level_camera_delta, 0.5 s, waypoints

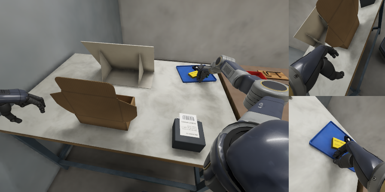R 379 535 683, 0 100 3, -8 -3 100, 0, tips 15 42 124, 24 54 126, 6 55 125, -9 40 58, -21 40 53. L -445 400 296, 0 100 0, -73 0 -69, 61, tips 15 -9 124, 24 -84 125, 6 -84 125, -10 -40 66, -21 -39 59. Base. Head -26 45. Camera 1333, 0 71 71, 100 0 0

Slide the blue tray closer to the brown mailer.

R498500492500500500500t502520491i497490495m499492495r500500499l500501498 L499500499500501500500t500500500i500500499m500500500r500500500l500500499 B500500500
